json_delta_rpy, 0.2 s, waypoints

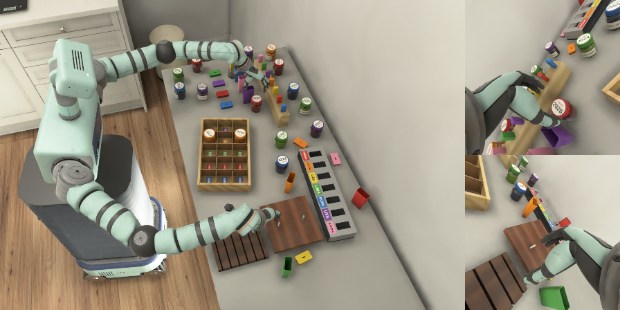R 674 -358 983, 0 0 -100, 87 50 0, 72, tips 12 -3 105, 18 81 105, 3 82 105. L 719 244 989, -1 -1 -100, -98 17 1, 64, tips 12 -1 104, 17 -78 105, 3 -78 105. Base. Camera 520 -878 2158, 5 56 -82, 100 -9 0

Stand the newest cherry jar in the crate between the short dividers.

{"right": {"position": {"x": -0.4, "y": 0.4, "z": 0.4}, "rotation": {"roll": 0.1, "pitch": 0.0, "yaw": 0.0}, "thumb": {"thumb_x": 0.1, "thumb_y": 0.1, "thumb_z": 0.0}, "index": {"index_x": 0.0, "index_y": 0.2, "index_z": 0.0}, "middle": {"middle_x": 0.1, "middle_y": 0.3, "middle_z": -0.1}}, "left": {"position": {"x": 11.9, "y": 8.6, "z": -22.9}, "rotation": {"roll": 0.5, "pitch": -0.5, "yaw": 4.1}, "thumb": {"thumb_x": 0.0, "thumb_y": 0.2, "thumb_z": 0.0}, "index": {"index_x": -0.1, "index_y": -0.3, "index_z": -0.1}, "middle": {"middle_x": 0.0, "middle_y": -0.2, "middle_z": 0.0}}, "base": {"forward": -0.1, "left": 0.2, "turn_left": 0.0}}
